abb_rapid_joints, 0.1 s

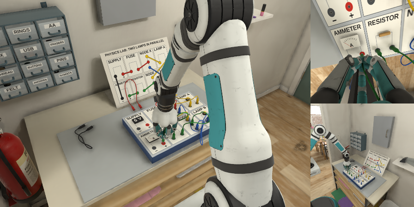R joints 16 30 118 0 32 141, 503 -123 108, 0 0 -100, -92 -40 0, 2, tips 0 -9 147, 8 -3 146, 5 7 147, -6 7 147, -8 -3 147. Torso joints 729. Base. Camera -35 255 811, 66 -41 -63, -52 -85 1
MoveAbsJ [15.6,30.1,117.8,-0.1,31.9,141.0], vmax, fine, tool0;
g_MoveTo 1.6;
Set_thumb [0.0,-9.0,147.1];
Set_index [8.4,-3.0,146.1];
Set_middle [5.2,7.2,146.9];
Set_ring [-5.6,6.6,147.0];
Set_little [-8.3,-2.8,146.7];
Set_torso [728.6];
Set_base [0.0,0.0,0.0];

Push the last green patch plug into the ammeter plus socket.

MoveAbsJ [15.5,29.9,117.9,-0.1,32.2,141.0], vmax, fine, tool0;
g_MoveTo 0.0;
Set_thumb [0.0,-1.9,143.1];
Set_index [1.7,0.1,142.6];
Set_middle [-4.8,-4.8,137.9];
Set_ring [2.4,-4.4,140.0];
Set_little [0.7,1.2,142.7];
Set_base [-0.1,0.0,0.0];
